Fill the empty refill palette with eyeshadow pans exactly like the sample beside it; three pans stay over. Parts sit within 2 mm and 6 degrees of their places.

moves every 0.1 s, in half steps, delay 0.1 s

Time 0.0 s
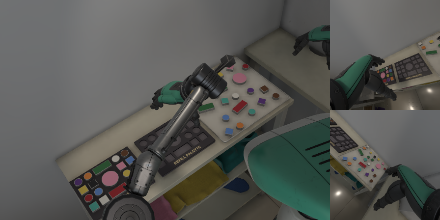C549 R610702473499600499427500568096t515488623i521606624m504606625r487607622l472604602e670712415 L502689418499600501574501432096t515512623i521394624m504394625r487393622l472396602e476663330

hold
B503500500
B509499500
B518497500
B525495500
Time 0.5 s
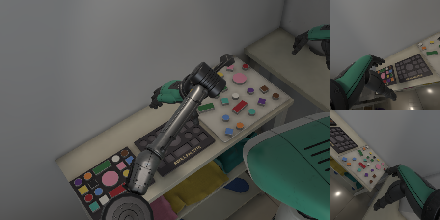C549 R609702474499600500427499568096t515488623i521606624m504606625r487607622l472604602e669712416 L501689419499600501574501432096t515512623i521394624m504394625r487393622l472396602e474663331

B531495500
B534494500
B535494500
B532495500
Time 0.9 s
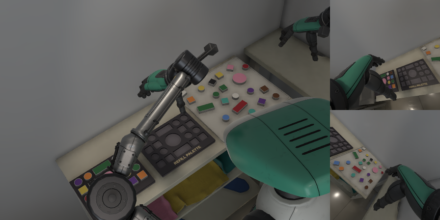C549 R600702486499600499427500568096t515488623i521606624m504606625r487607622l472604602e661712426 L492689430500600501574501432096t515512623i521394624m504394625r487393622l472396602e467663342

B527496500
B521497500
B513498500
hold
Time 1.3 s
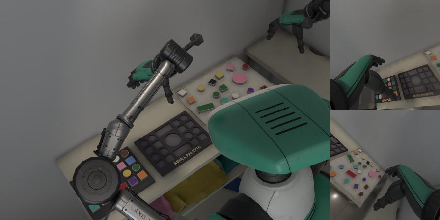C549 R593703495499600499427500568096t515488623i521606624m504606625r487607622l472604602e654712435 L485690439500600500574501432096t515512623i521394624m504394625r487393622l472396602e459663351

hold
hold
hold
hold
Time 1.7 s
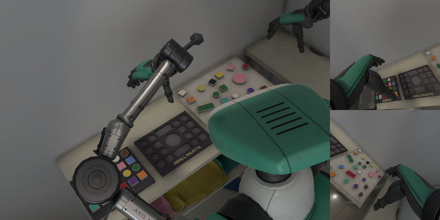C549 R593702494499600500427500568096t515488623i521606624m504606625r487607622l472604602e653712436 L485689439499600501574501432096t515512623i521394624m504394625r487393622l472396602e459663352

hold
hold
hold
R501496498 L501496498
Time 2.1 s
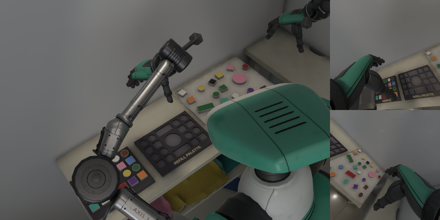C549 R593702495499600499427500568096t515488623i521606624m504606625r487607622l472604602e653712436 L485689439500600501574501432096t515512623i521394624m504394625r487393622l472396602e458663352

R501488498e494500507 L502486499e498506506
R502474499e491494512 L502472499502500501500e501504511
R502460499502500501500e491482512 L503458497e504494509
R503452497e491472512 L503450497e508486508
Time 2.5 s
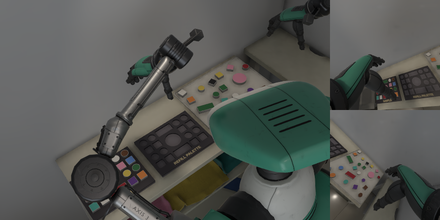C549 R593698495499600500427500568096t515488623i521606624m504606625r487607622l472604602e652711438 L485685439499600501574501432096t515512623i521394624m504394625r487393622l472396602e459663353

R501444496e491462512 L502444499e512478507
R501448498500500500500e496458507 L500452500e512474503
R499456502e499460504 L498458499e510472501
R500464500e499466502 L500464500e510476501
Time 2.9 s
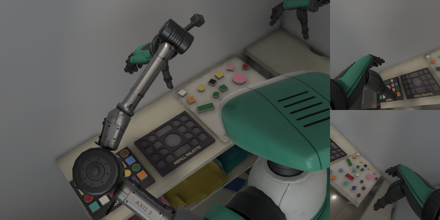C549 R593687494499600500427499568096t515488623i521606624m504606625r487607622l472604602e650704440 L486673439499600501574502432096t515512623i521394624m504394625r487393622l472396602e461659354

R500468500e498470499 L500470500e508478500
R500462500e498464499 L500464500e511474499
R500456500e498458499 L500454500e513468499
R500458500e500458500 L500458500e512470501
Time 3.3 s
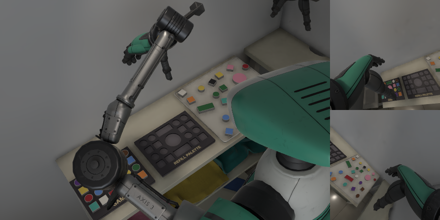C549 R593679494499600500427499568096t515488623i521606624m504606625r487607622l472604602e650696441 L485665439499600501574501432096t515512623i521394624m504394625r487393622l472396602e463653354

R500460500e498462499 L500462500e510474501
R498460499e498462501 L498462501e512476501
R498458501e495462503 L498460501e512476503
R498460501e493464504 L498462501e511480505
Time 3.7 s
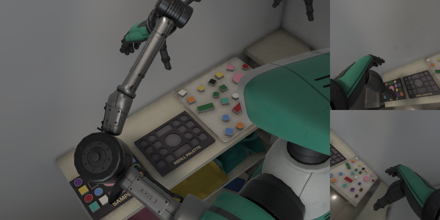C549 R593670494499600500427499568096t515488623i521606624m504606625r487607622l472604602e649687441 L485657439499600501574501432096t515512623i521394624m504394625r487393622l472396602e466647355

R500466500e491470502 L500468502e511484505
R500478500e492478498 L500478502e509492504
R498490501e489492501 Le507506506
Re491502504
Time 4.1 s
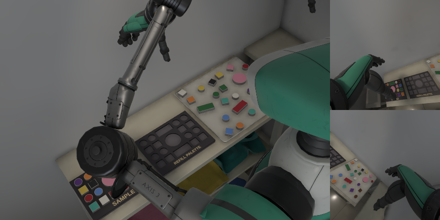C549 R593664495499600500427499568096t515488623i521606624m504606625r487607622l472604602e648681441 L485650439499600501574501432096t515512623i521394624m504394625r487393622l472396602e468644356

R500502500498500500500
R500498500
hold
hold
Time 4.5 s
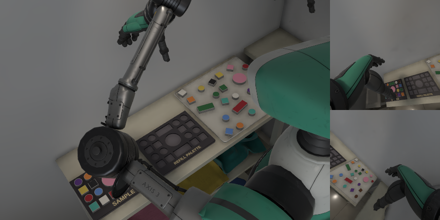C549 R593664495499600499427500568096t515488623i521606624m504606625r487607622l472604602e647681442 L485651440499600501574501432096t515512623i521394624m504394625r487393622l472396602e468645356

Ri499500500m500496500 L500498498
Ri497500500m500476497r500484501l500495502
Ri496500500m501449480r500456492l502471507
Ri495500500m502444456r502437465l506442492
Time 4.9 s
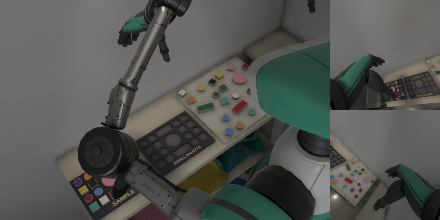C549 R593664495499600499427500568096t515488623i519606624m504591624r487598623l472601604e647681442 L485651439499600501574501432096t515512623i521394624m504394625r487393622l472396602e468645356

Rm502464456r503451448l507441464
Rm501487472r502477456l505465455
Rm501497491r501496479l501492465
Rm500499495r500500495l500500488
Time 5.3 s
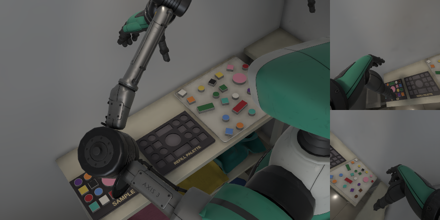C549 R593664495499600499427500568072t515488623i515605624m506544579r490539572l479538569e647681442 L485651439499600501574501432096t515512623i521394624m504394625r487393622l472396602e468645356

Rr500500498l501500498
Rr500501496l501500497
R497502503500502500500t500504501i500491502l500501497 L497498497
R486512513500510500500t500509502i500485502 L487498486e489492485
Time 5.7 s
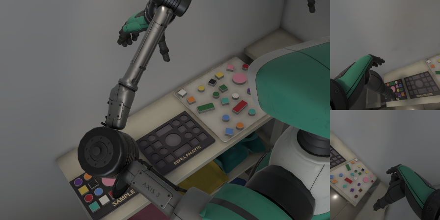C549 R593664495499600499427500568072t515488623i515605624m506544575r490540567l479539561e647681442 L485651439499600501574501432096t515512623i521394624m504394625r487393622l472396602e468645356

R473528524502518500500t500511501i500484501 L477500476e478482465
R458544537502524499500t500513500i500488500 L464498462e470474449
R449556545500528500500t500511500i500489500 L456500454e465474435
R443566552500528500500t500511500i500488500 L449500448e466482431
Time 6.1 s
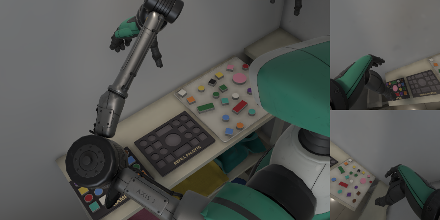C549 R586671501500600499438500578049t515502624i515587625m506543575r490540566l479539560e647680441 L479651433499600501574502432096t515512623i521394624m504394625r487393622l472396602e464642349

R443576554502530500500t500512500i500488500 L446500443498500500500
R443580554502530500500t500511500i500494500 L446496443
R446582550502530500500t500510500i500495500 L446498443
R449586547502530500500t499500500i500499500 L446500443
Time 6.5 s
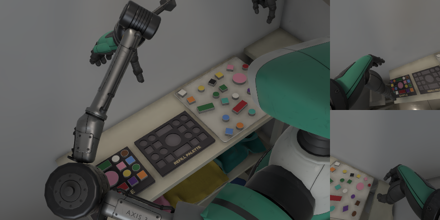C549 R574688513500600499456501590029t515515625i515575626m506543575r490540566l479539560e647676444 L468651421499600501574501432096t515512623i521394624m504394625r487393622l472396602e457641335

R453586539501528502500t500502500i500493499m500500499r500500499l500500499e491422529 L450498446
R470572529501522502500i500498500m501500500r500500501l501500500e488436524 L461498459
R483554525502518500500t500505500m500501500r500500501e479492517 L469500467
R482548522501516502500t500501500i499500500m500500501 L474500473
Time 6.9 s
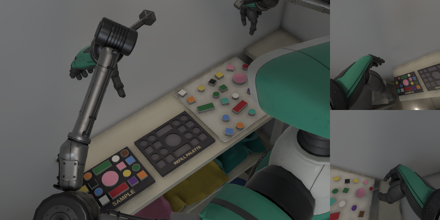C549 R566704521501600499474501597025t515517625i515571625m507543574r490540566l479539559e644662450 L458651411499600501574501432096t515512623i521394624m504394625r487393622l472396602e454644323

R478554523501518502500t500505499i500495499m500500499r500500499l500500499 L471498470
R473574524502524500500t500503500i499500500m500499500l499500500 L461498459
R471592526502528499500t500502500i500501500m499500500 L451500448e496506441
R472602522502530499500m500500501 L446500443e499502438
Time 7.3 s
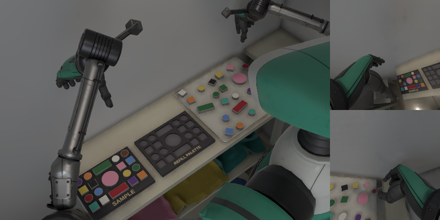C549 R561718526500600499489501599020t515522624i515570625m506543574r490540566l478539559e636676452 L451651403499600501574501432096t515512623i521394624m504394625r487393622l472396602e453646315

R479604519502530499500r500500501l501500500 L445498441
R486610515502530500500 L446500443
R491606512502530500500 L450498446
R494592509502528500500 L456498454
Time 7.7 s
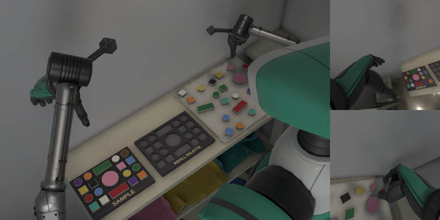C549 R556741530500600500512500599021t515522624i515571625m506543575r490540566l479539560e622689452 L439651391499600501574501432096t515512623i521394624m504394625r487393622l472396602e453647302

R497570505502526499500 L464498462
R501548502500520498500 L476498473
R502530499500512500500 L486500484
hold
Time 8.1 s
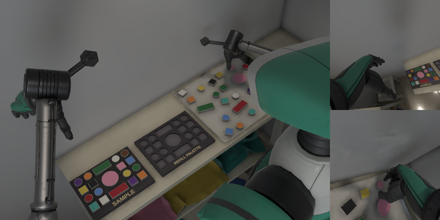C549 R555755531501600500528500596021t515522624i515571625m506543575r490540566l479539560e612696450 L432651383499600501574501432096t515512623i521394624m504394625r487393622l472396602e454648295

hold
hold
hold
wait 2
R503492505502500507500
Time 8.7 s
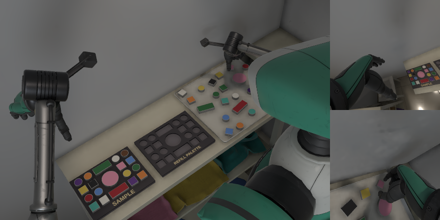C549 R555756531501600500529500596021t515522624i515571625m506543575r490540566l479539560e612697449 L432651383499600500574501432096t515512623i521394624m504394625r487393622l472396602e454648294

R506484508505500514500
R510486511507500520500
R511496513506502524500e536494495
R510510511505502520500
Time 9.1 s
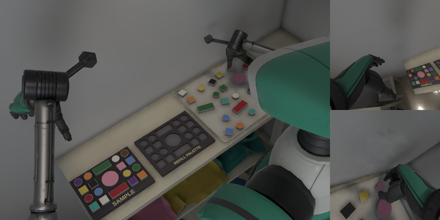C549 R556754532492600503529499596021t515522624i515571625m506543575r490540566l479539560e616697448 L432651383499600500574501432096t515512623i521394624m504394625r487393622l472396602e454648294

R505516505503500513500
R501512502502500507500
hold
hold
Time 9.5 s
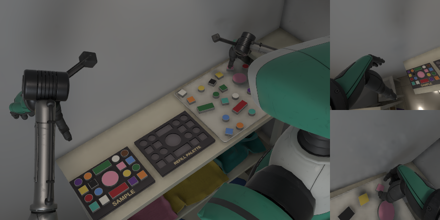C549 R557756534481598506530500595021t515522624i515571625m506543575r490540566l479539560e620697447 L432651383499600500574501432096t515512623i521394624m504394625r487393622l472396602e454649294

hold
hold
R500512500
R501526502
R501526502
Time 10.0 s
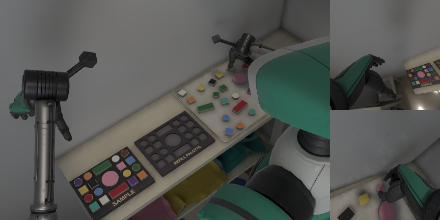C549 R557758534481598507530499595021t515522624i515571625m506543575r490540566l479539560e620697447 L432651383499600500574501432096t515512623i521394624m504394625r487393622l472396602e454649294

R500518500
R499514498
R500514498t500503500i500498500
R502510500m500500499r500500499
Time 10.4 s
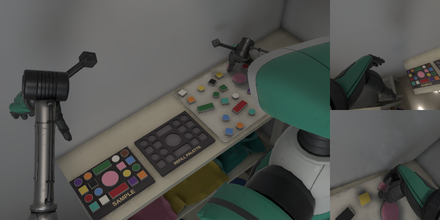C549 R557762534481598507530499595021t515522624i515571625m506543575r490540566l479539560e618699447 L432651383499600500574501432096t515512623i521394624m504394625r487393622l472396602e454649294

R500504500t501508499i501493499m500500498r500500498l500500498
Rt500501500i500499500m500501500r500501500l500499500
R500500500t500505499i500496499m500500499r500500499l500500499
R500500500t500507498i500493498m500500497r500501498l500500498
R500498500t500511498i501490498r500500497l501500497
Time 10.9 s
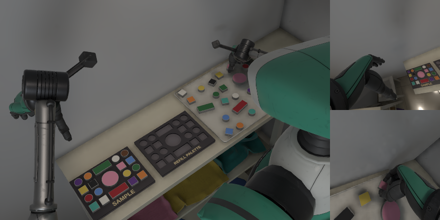C549 R557763535481598507530499595013t515527624i515567625m507544573r490540565l479539559e617699446 L432651383499600500574501432096t515512623i521394624m504394625r487393622l472396602e454649294

R500490500m500500497r500500497l501501497
R500482500m500500497r500500497
R499474496500498500500t501510498i501490498m500500497r500500497l500500498
R496468491500494500500m500500497r500500497l500500498
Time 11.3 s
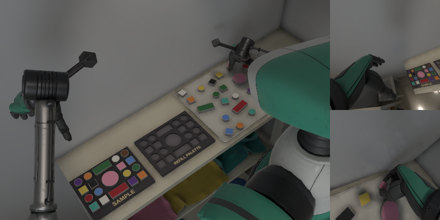C549 R557761534481598507530499595011t515529624i515566625m507543569r490541561l479540555e618699447 L432651383499600500574501432096t515512623i521394624m504394625r487393622l472396602e454649294

R485470478500486500500i501489497m500500497l500500498
R473478460498480500500m500500497r500501497l500501498
R461488443498478500500
R450494427500476502500t501511497m500501498l500501498e520496493
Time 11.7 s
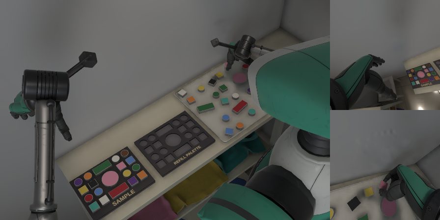C549 R553755528481598504519499598011t515529624i515566625m507544565r490541558l479540553e622697446 L432651383499600500574501432096t515512623i521394624m504394625r487393622l472396602e454649294

R443496417500474502500m500501498r499501498e518498494
R440498412498472501500
R438502410498472500500
R438500410500474500500
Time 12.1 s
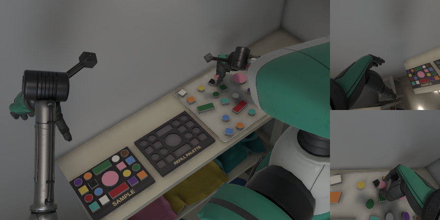C549 R540755510480598500500500600011t515529624i515566625m507545563r490542556l478541551e626697445 L432651383499600500574501432096t515512623i521394624m504394625r487393622l472396602e454649294

R438498410500474502500
R440498410498472501500
R440500412498472500500e483512494
R438500412500474500500e479514495
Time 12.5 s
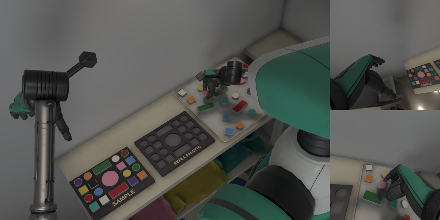C549 R527755491480598496480500598011t515529624i515566625m507544563r490542556l478541551e624700442 L432651383499600500574501432096t515512623i521394624m504394625r487393622l472396602e454649294

R438498412500474502500
R440498412500474502500
R441498415500474500500
R444500420500474500500
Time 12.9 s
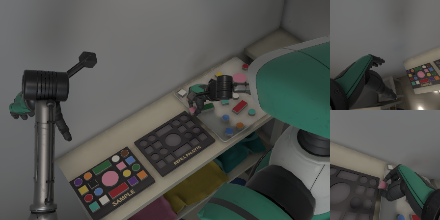C549 R514755472481598493461499592011t515529624i515566625m507544563r490542556l478541551e619704441 L432651383499600500574501432096t515512623i521394624m504394625r487393622l472396602e454649294

R453502432500476500500
R464508447500478502500
R478516465500482502500
R488520482498490500500
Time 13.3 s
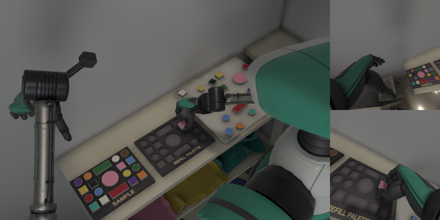C549 R504756459483598490446499584011t515529624i515566625m507544563r490542556l478541551e613708438 L432651383499600500574501432096t515512623i521394624m504394625r487393622l472396602e454648294

R496514493498496500500
hold
hold
hold
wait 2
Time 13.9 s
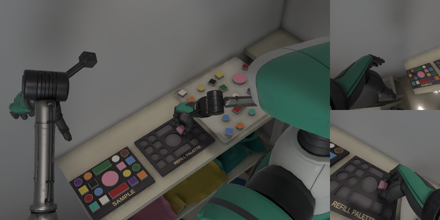C549 R503759457483598488443500582011t515529624i515566625m507544563r490542556l478541551e612709438 L432651383499600500574501432096t515512623i521394624m504394625r487393622l472396602e454648294

R501508502500498500500e503496505
R503516503e503496505
R503516503500498500500
R502510500
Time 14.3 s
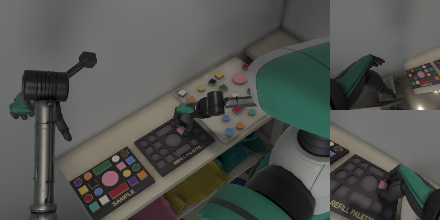C549 R504761458483598488442500582011t515529624i515566625m507544563r490542556l478541551e612708438 L432651383499600500574501432096t515512623i521394624m504394625r487393622l472396602e454649294

R500504498
hold
hold
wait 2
R500492500
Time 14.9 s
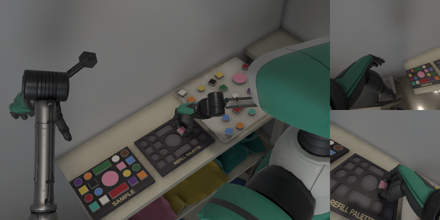C549 R504761458483598488442500581011t515529624i515566625m507544563r490542556l478541551e613708438 L432651383499600500574501432096t515512623i521394624m504394625r487393622l472396602e454649294

R500482500
R498482500
hold
hold
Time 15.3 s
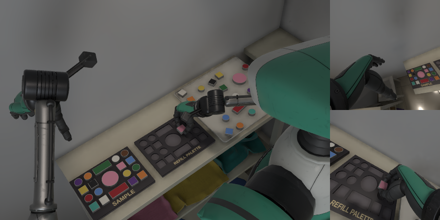C549 R504759457483598488442500581011t515529624i515566625m507544563r490542556l478541551e613708439 L432651383499600500574501432096t515512623i521394624m504394625r487393622l472396602e454649294

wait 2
R502496500
R501492504
R501490513
R501490519
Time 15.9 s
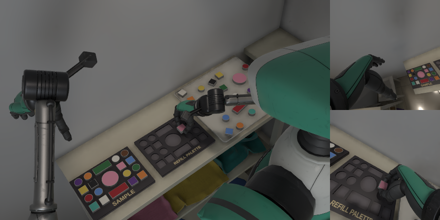C549 R504758458483598488442500581011t515529624i515566625m507544563r490542556l478541551e613708439 L432651383499600500574501432096t515512623i521394624m504394625r487393622l472396602e454649294

R502500517
R501510511
R501510504
hold
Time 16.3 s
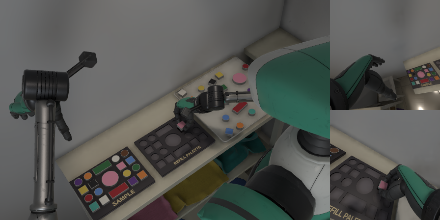C549 R504759461483598488442500581011t515529624i515566625m507544563r490542556l478541551e613707440 L432651383499600500574501432096t515512623i521394624m504394625r487393622l472396602e454649294

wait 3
R500508500
R500514500
R500514500
R500510500502502500500
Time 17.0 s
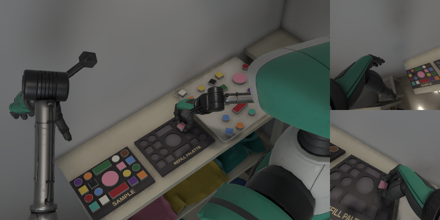C549 R504760461483598488442500581011t515529624i515566625m507544563r490542556l478541551e613707439 L432651383499600500574501432096t515512623i521394624m504394625r487393622l472396602e454649294

R500506500
R500502500500500500500
hold
hold
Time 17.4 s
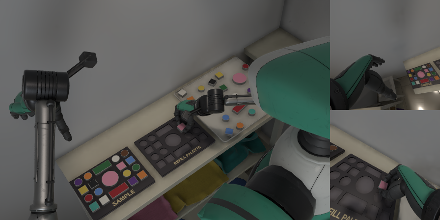C549 R504761461483598489442499582011t515529624i515566625m507544563r490542556l478541551e612708439 L432651383499600500574501432096t515512623i521394624m504394625r487393622l472396602e454649294

hold
R500500500t500505499i501495499r500501500
Rt500501500i500499500r500500499
R500498500t500499500i500501500r500499500
Rt500498500i500501500r500499500
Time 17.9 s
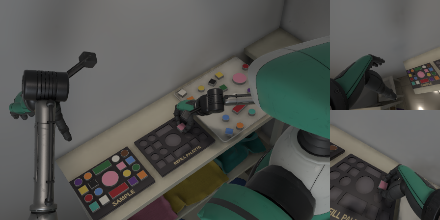C549 R504761461483598489442500582013t515528624i515567625m507544563r490542556l478541551e612708439 L432651383499600500574501432096t515512623i521394624m504394625r487393622l472396602e454649294

R500492498t500498500i500502500
R500482500r500501500
R501474504500502498500
R502472509t500497500i500502500m500499505r500500503l501498502
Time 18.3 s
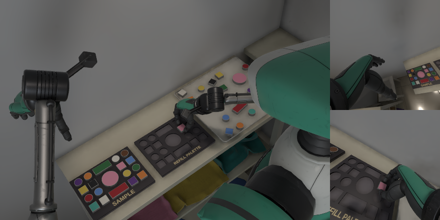C549 R504759461483598489442500582016t515526624i515569625m507544563r490542556l478541551e613708439 L432651383499600500574501432096t515512623i521394624m504394625r487393622l472396602e454649294

R507476522503504495500t500496500m500498507l500498505
R511482538506508491500i500502500m500498507r500499507l500500504
R518488558507510489500m499500506l500500503
R523494572507512489500m499501504r500499504
